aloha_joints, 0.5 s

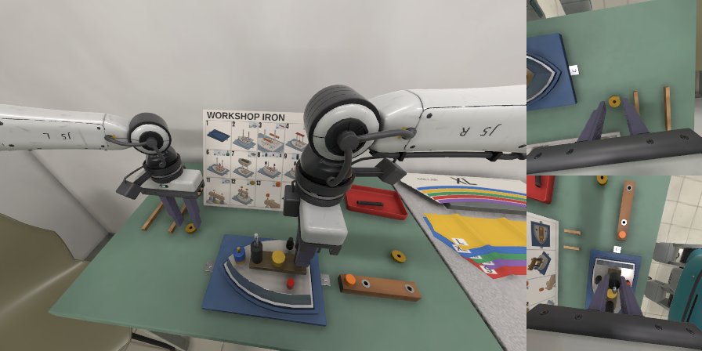R joints 109 23 -93 116 -72 87 2, 333 -43 114, -1 0 -100, -100 -1 1, 23. L joints 120 51 -124 112 -76 74 54, 422 250 44, -1 0 -100, -1 100 0, 40. Torso joints 264. Base. Camera 155 10 444, 77 9 -63, 12 -99 0
[2.091, 0.888, -2.173, 1.957, -1.330, 1.292, 0.947, 0.31, 1.908, 0.400, -1.617, 2.025, -1.249, 1.516, 0.028, 0.18, 0.264, 0.000, 0.000, 0.000]

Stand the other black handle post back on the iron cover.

[2.089, 0.887, -2.173, 1.956, -1.331, 1.291, 0.947, 0.31, 1.905, 0.401, -1.643, 2.037, -1.267, 1.487, 0.031, 0.28, 0.264, 0.000, 0.000, 0.000]
